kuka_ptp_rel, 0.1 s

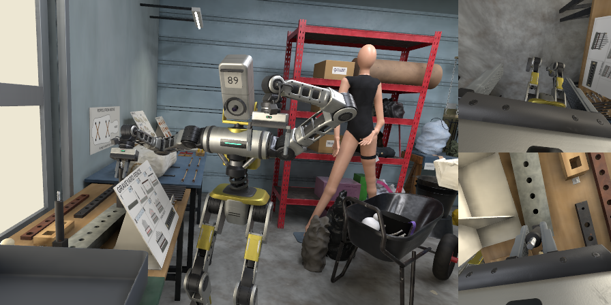R joints 121 130 -102 129 -92 88 -14, 256 -462 191, 41 10 -91, 25 -97 0, 21. L joints 145 44 -113 105 131 -98 56, 357 188 398, 0 0 -100, 0 -100 0, 110. Torso joints 355. Base. Camera 1287 337 541, -94 -28 -17, -30 95 7

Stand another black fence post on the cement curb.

R: PTP_REL {A1 -0.09, A2 -0.13, A3 -0.06, A4 0.05, A5 -0.13, A6 0.04, A7 0.15}
R: GRIP(46.2)
